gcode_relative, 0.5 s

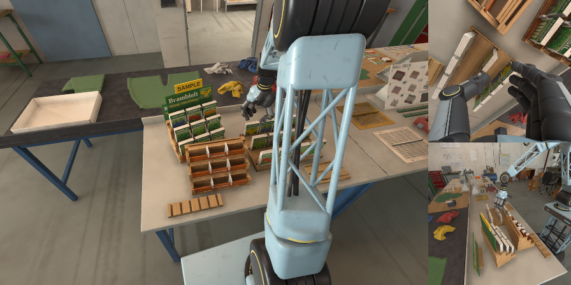R 655 -219 267, 14 -6 -99, 83 56 8, 40, tips 0 -33 176, 30 31 178, 0 31 178, -30 31 178. Base. Camera 17 181 858, 66 -19 -73, -28 -96 0

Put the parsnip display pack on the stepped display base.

G91 G1 X-71.0 Y-73.4 Z-52.6 A3.7 B2.1 C-20.2 S40.4
